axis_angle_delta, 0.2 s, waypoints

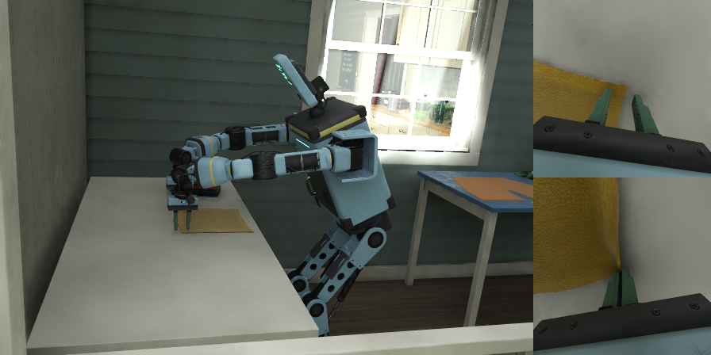R 651 -121 831, -1 1 -100, 100 2 -1, 3. L 662 123 823, 0 1 -100, 100 2 0, 34. Base. Camera 846 1924 1514, -26 -93 -26, -97 25 8

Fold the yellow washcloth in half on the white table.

right position: 0.0 0.0 0.0; gripper: 0.5
left position: 0.0 0.0 -1.0; rotation: 0.67 -0.74 -0.10 0.1
base: 0.0 0.0 0.0
